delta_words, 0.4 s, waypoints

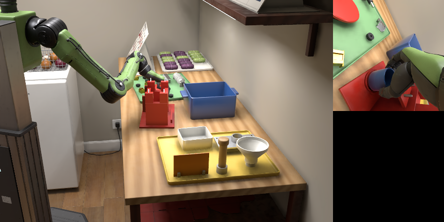R -41 697 1756, 12 93 -35, 93 2 37, 48, tips 15 13 125, 24 76 126, 7 76 125, -10 43 56. Base. Camera 763, 0 40 91, 100 1 0

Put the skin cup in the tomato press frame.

R down 2 away 1 ccw 1 close 15t501518498i499491499m500491498r500499500 B500500500
